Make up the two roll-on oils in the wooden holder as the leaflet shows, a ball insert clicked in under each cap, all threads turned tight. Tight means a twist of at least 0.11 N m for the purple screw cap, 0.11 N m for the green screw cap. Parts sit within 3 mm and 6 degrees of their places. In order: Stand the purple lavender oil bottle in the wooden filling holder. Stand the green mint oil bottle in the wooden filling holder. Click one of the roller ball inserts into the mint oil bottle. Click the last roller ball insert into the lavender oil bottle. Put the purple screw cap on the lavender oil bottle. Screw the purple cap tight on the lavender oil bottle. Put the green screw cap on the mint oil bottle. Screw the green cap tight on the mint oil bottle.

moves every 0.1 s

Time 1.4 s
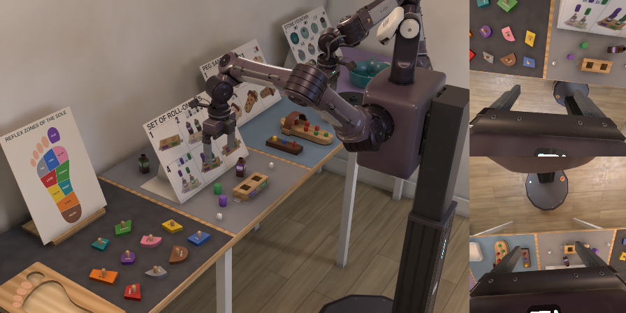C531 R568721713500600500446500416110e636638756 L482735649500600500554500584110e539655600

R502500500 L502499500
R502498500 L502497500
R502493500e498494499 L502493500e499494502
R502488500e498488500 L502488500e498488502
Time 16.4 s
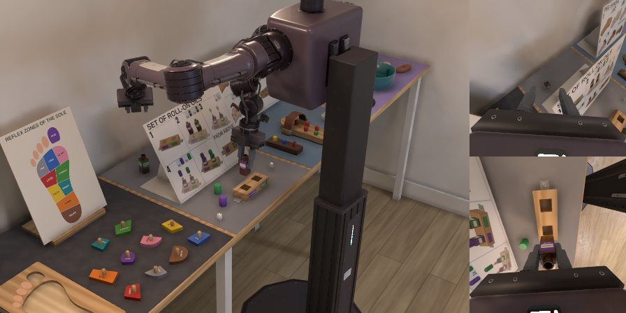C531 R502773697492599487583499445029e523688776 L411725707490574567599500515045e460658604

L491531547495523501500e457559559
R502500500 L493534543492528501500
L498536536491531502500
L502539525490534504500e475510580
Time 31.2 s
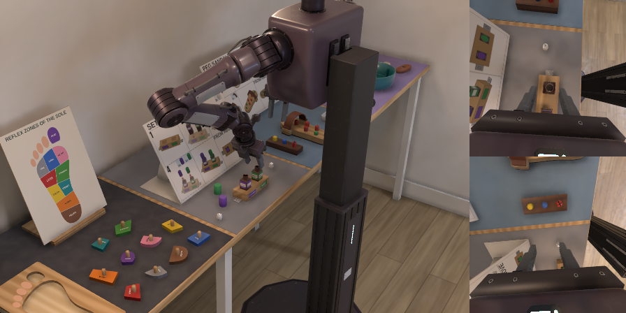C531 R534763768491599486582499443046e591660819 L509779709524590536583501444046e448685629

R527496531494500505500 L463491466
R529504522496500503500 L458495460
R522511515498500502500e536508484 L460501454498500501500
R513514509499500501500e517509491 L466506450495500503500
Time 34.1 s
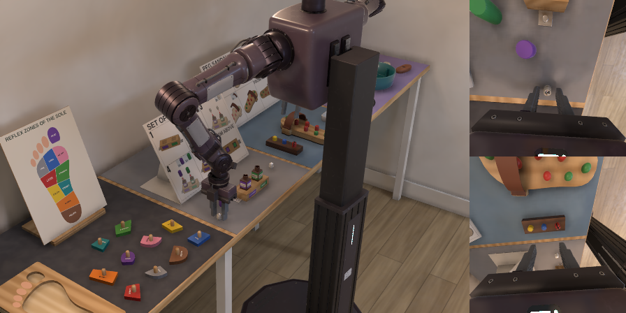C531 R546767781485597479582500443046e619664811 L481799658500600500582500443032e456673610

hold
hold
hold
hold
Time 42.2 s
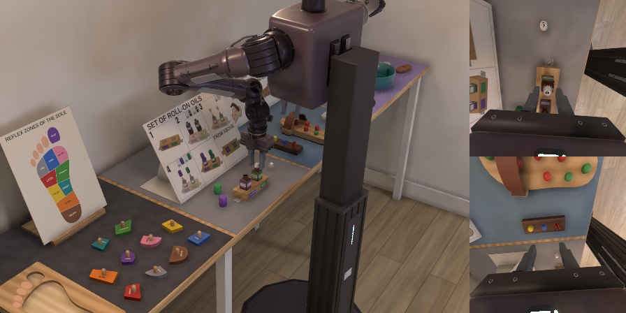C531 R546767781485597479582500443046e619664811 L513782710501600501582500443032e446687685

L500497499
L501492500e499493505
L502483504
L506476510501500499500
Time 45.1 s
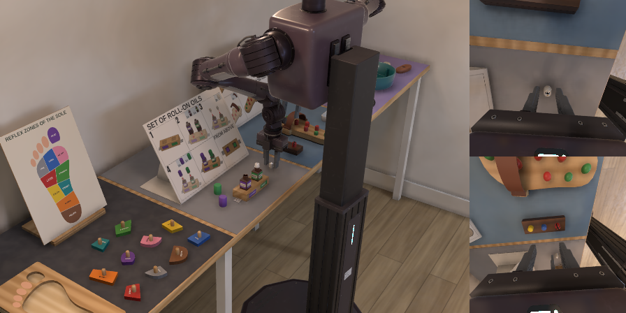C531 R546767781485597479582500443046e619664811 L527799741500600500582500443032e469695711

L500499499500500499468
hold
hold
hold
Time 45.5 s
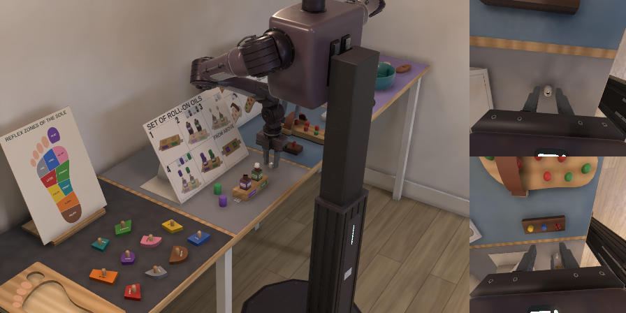C531 R546767781485597479582500443046e619664811 L527799741501600500582499443025e469694711

hold
hold
hold
hold
L500497498
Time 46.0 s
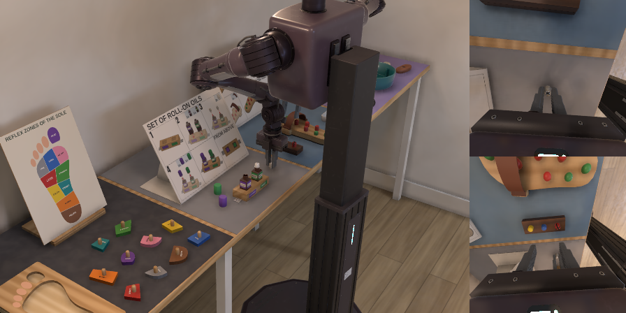C531 R546767781485597479582500443046e619664811 L527799741501600499582499443014e469694711

L500492498
L498480495500500501500e495488503
L495468490
L489461481499500501500
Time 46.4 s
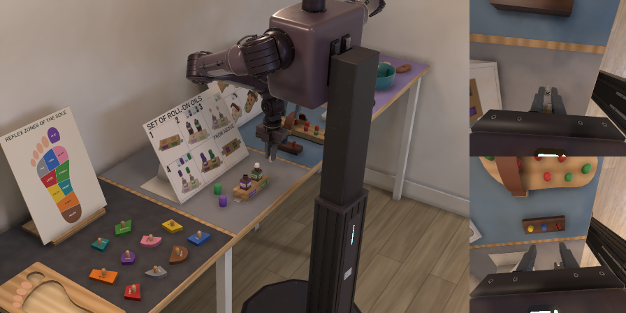C531 R546767781485597479582500443046e619663812 L526788738500600500582500443014e466690711

L483459471499500502500
R500499498 L477462461e472467487
L473468453500500500500e468463479
L471475448e465472465
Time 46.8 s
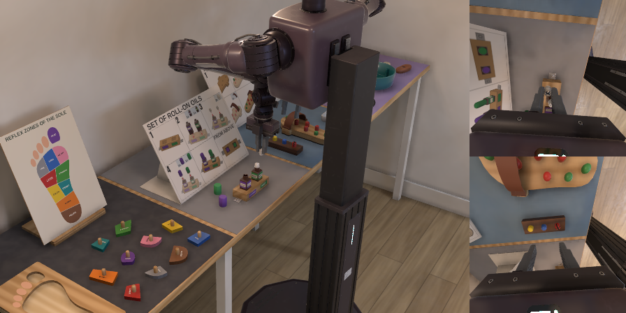C531 R546767781485597479582500443046e619664811 L515773720499600500582501443014e453677704

L472480447500500499500e466479455
L474486451e469488448
L477492456500500499500e476493444
L484499467e485497455
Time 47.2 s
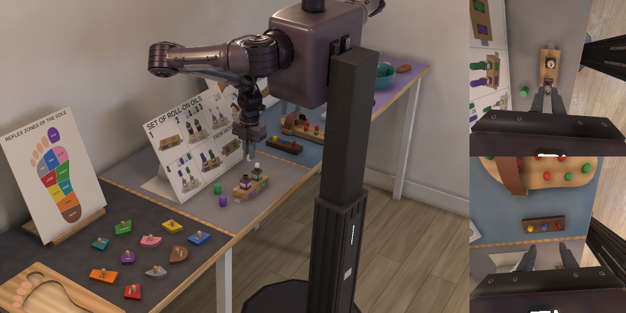C531 R546767781485597479582500443046e619664811 L505768700500600500582500443014e440671681

L490505478
L495507488
L498505496
hold
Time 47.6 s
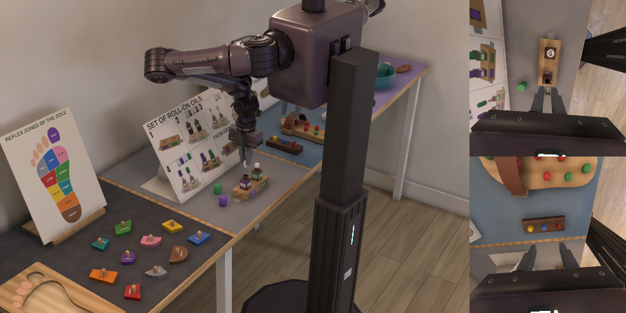C531 R546767781485597479582500443046e619664811 L502770696500600500582500443014e438672672

hold
hold
hold
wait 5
L501505500501500499500
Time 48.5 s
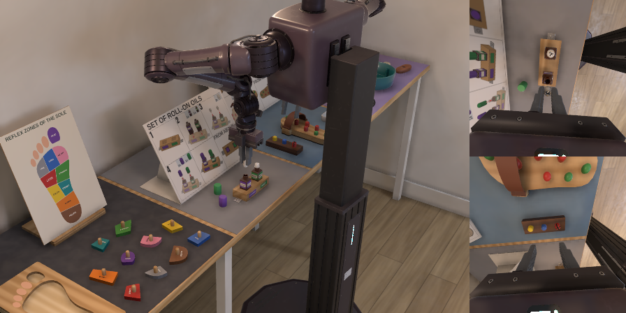C531 R546767781485597479582500443046e619664811 L502770696500600500582500443014e438672672

L501511500e500511488
L500513499e501516486
L500513498e502513490
L500512499
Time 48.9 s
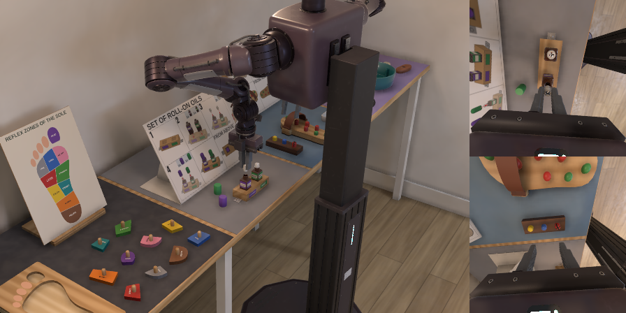C531 R546767781485597479582500443046e619663811 L503776696501600500582499443014e439677667

L501510499
L501508499
L500506499
L500504499
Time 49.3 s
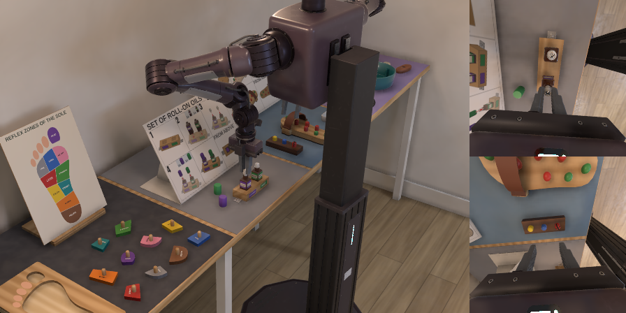C531 R546767781485597479582500443046e619663811 L502779696501600501582499443014e439679667

L501503499
hold
hold
hold
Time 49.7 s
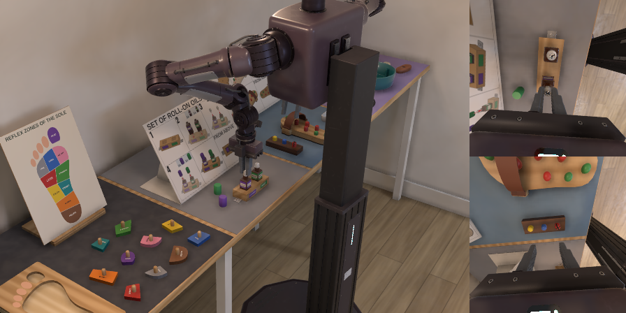C531 R546767781485597479582500443046e619663811 L503780696501600501582499443014e440680667

L500504498
L500507498
L500508499
L500512499e502510494
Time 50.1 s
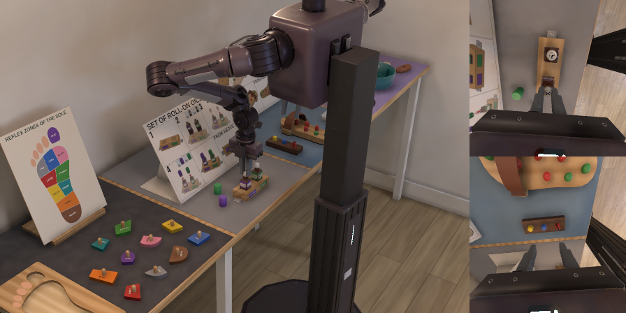C531 R546767781485597479582500443046e619663811 L503781696501600501582500443014e440680667

L500513499e503513491
L500514499e503512492
hold
L500513499
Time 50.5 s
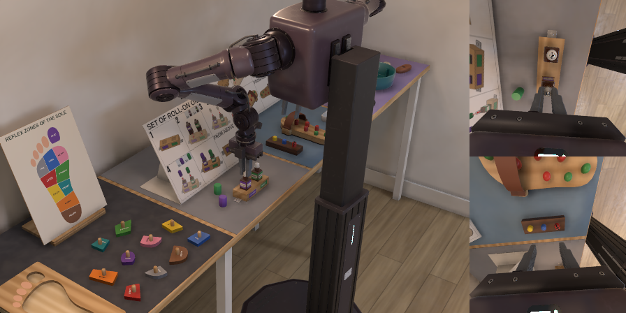C531 R546767781485597479582500443046e619663812 L503782696501600501582500443014e440683664

L500508499
L500502499
L500497499
L501493498
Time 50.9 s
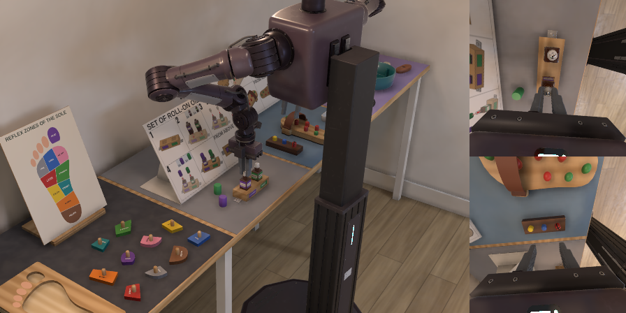C531 R546767781485597479582500443046e619664811 L502781697501600500582499443014e440683664

L501493498
hold
hold
L500499499
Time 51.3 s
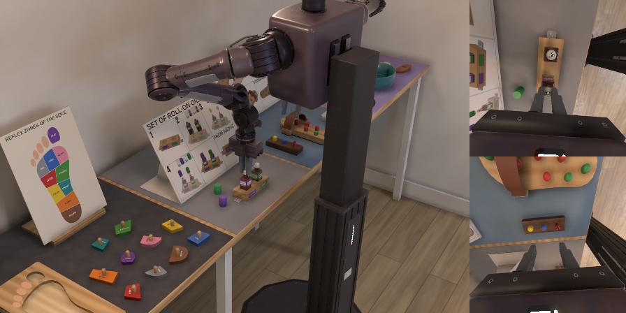C531 R546767781485597479582500443046e619663811 L503780696501600501582499443014e440682664

L500500499
L500503499
L500506499500500500518
L501505499
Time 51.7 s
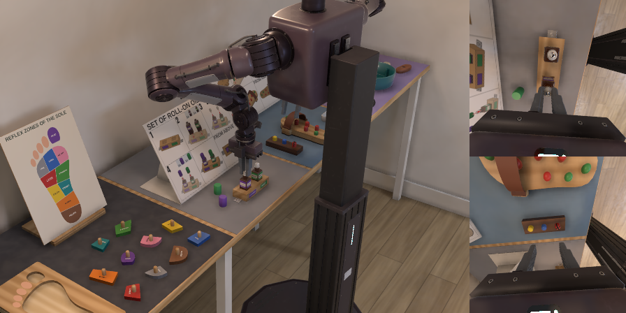C531 R546767781485597479582500443046e619663811 L502782696501600500582499443015e440683663

hold
hold
L500499499
L500497499
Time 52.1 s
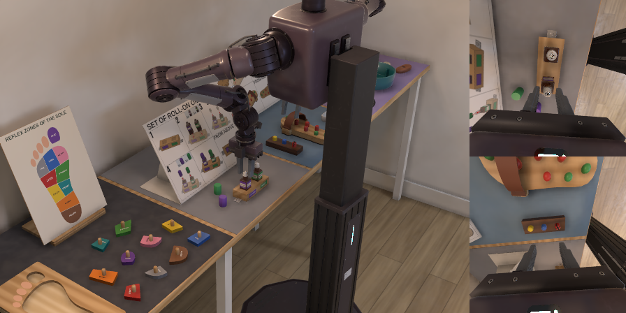C531 R546767781485597479582500443046e619663811 L503781696501600500582499443032e440683664

L500494498500500500510
L497487497499499501500
L491481496498497502500
L479484491495493504500
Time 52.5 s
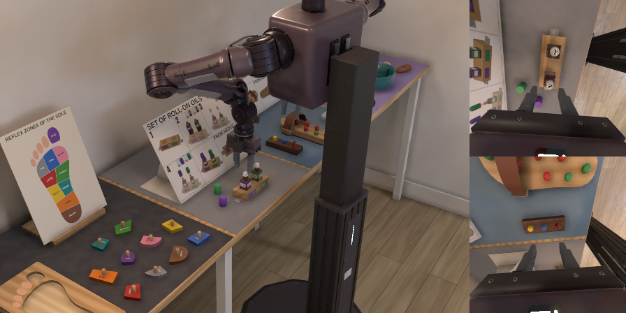C531 R546767781485597479582500443046e619663811 L501776696500600499584500445042e439680663

L467492483493489505500
L466504477497488502500e498485459
L472516474502489499500e504491435
L481523475505492498500e513500431
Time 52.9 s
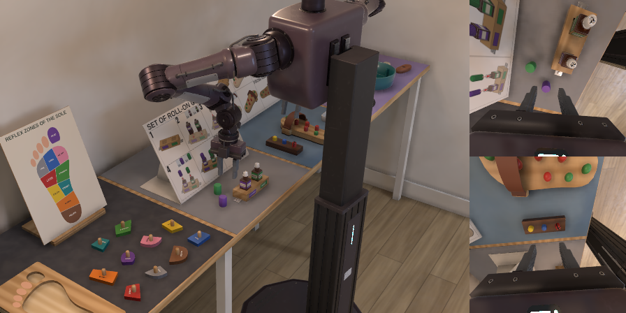C531 R546767781485597479582500443046e619663811 L486779686498600495592500462042e439675646

L489525478505495498500e515502445
L494522486504497499500e512503467
L497519493502498500500e508506483
L500512498501499500500
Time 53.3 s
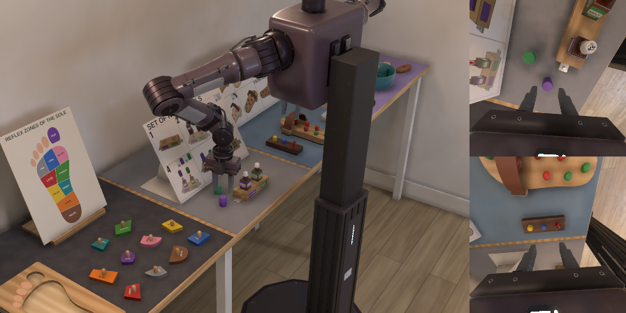C531 R546767781485597479582500443046e619664811 L483788680500600500594500466042e445677629

L501506500
hold
hold
hold
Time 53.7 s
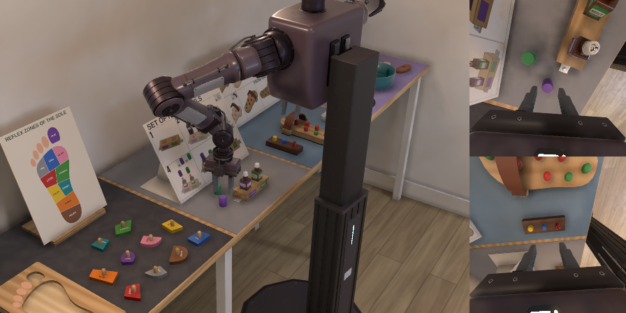C531 R546767781485597479582500443046e619663811 L483789680500600500594500466042e445677629

hold
L501502499
L500505499
L500512498
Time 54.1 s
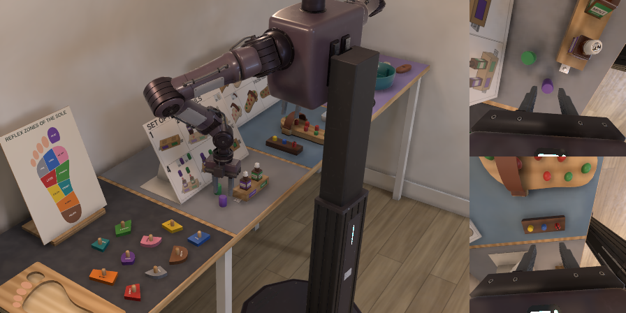C531 R546767781485597479582500443046e619663811 L483791680500600500594500466042e445678629

L500519497500499499500
L500520498
L500517499
L500511499
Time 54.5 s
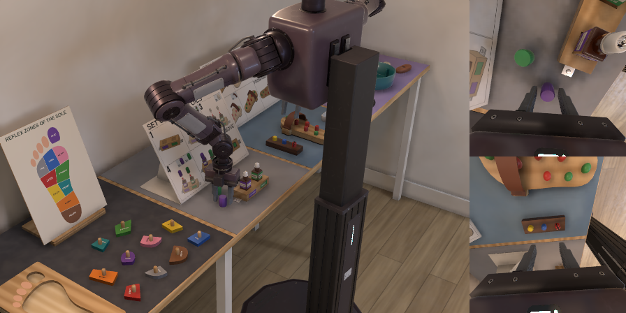C531 R546767781485597479582500443046e619663811 L483799680501600500594499467042e445682631

L501505499
hold
hold
L500499499501500500495
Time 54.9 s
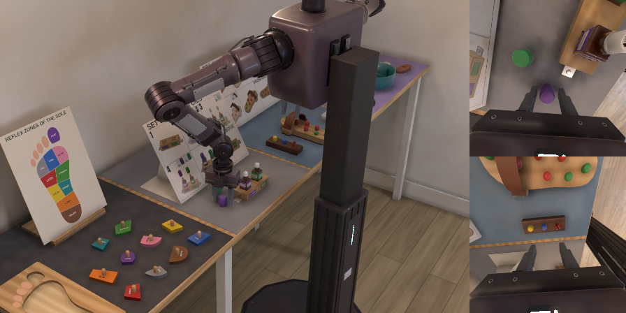C531 R546767781485597479582500443046e619663811 L483800680501600500594499467042e445682632

hold
hold
hold
hold
